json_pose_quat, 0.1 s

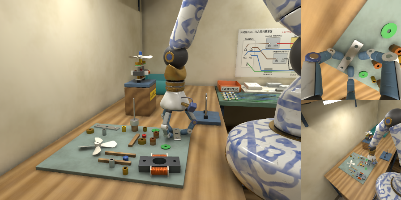R 397 -87 10, 1 0 -100, 94 33 1, 40, tips 0 -28 133, 24 14 133, -24 14 133. Base. Camera 211 558 290, 37 -90 -24, -92 -38 -1
{"arm": {"position": [0.397, -0.087, 0.010], "rotation": [0.003, 0.580, 0.815, 0.001], "gripper": 0.040, "thumb": [0.000, -0.028, 0.133], "index": [0.024, 0.014, 0.133], "middle": [-0.024, 0.014, 0.133]}, "base": [0.000, 0.000, 0.000]}

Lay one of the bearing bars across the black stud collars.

{"arm": {"position": [0.398, -0.087, 0.008], "index": [0.024, 0.014, 0.132]}}
